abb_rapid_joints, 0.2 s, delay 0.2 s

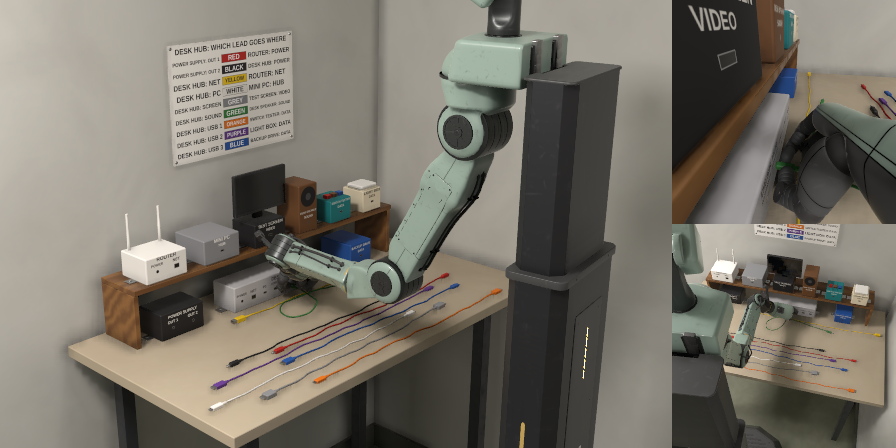R joints 4 22 71 -47 -72 117, 719 -201 802, 55 -16 -82, -24 -97 3, 0, tips 19 43 127, 25 69 132, 8 54 76, -14 51 67. Torso joints 644. Base. Camera -764 1601 1760, 56 -76 -32, -81 -59 0
MoveAbsJ [4.4,21.8,71.2,-46.6,-71.7,117.4], vmax, fine, tool0;
g_MoveTo 0.0;
Set_thumb [19.1,43.2,127.4];
Set_index [24.5,69.2,132.5];
Set_middle [8.2,53.7,75.8];
Set_ring [-13.7,51.5,67.0];
Set_torso [644.4];
Set_base [0.0,0.0,0.0];

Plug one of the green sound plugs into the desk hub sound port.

MoveAbsJ [4.5,18.9,79.7,-45.3,-75.6,113.0], vmax, fine, tool0;
g_MoveTo 5.5;
Set_thumb [20.2,38.3,127.4];
Set_index [24.2,74.1,131.2];
Set_middle [8.2,52.7,81.8];
Set_ring [-13.7,49.5,72.0];
Set_base [-0.2,0.0,0.0];
